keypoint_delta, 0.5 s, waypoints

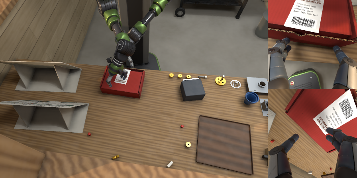R -142 927 604, -8 99 -7, 74 10 66, 76, tips 0 -47 146, 12 46 147, -12 46 147. L -124 1015 765, -9 70 -71, -99 0 13, 119, tips 0 68 145, 12 -68 147, -12 -68 147. Base. Camera 1057, -4 86 51, 100 4 0

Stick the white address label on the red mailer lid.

R493530497504500502497499496t500500500i500500500m500500500 L507494519494500500508500498t500507500i500494500m500494500 B500500500
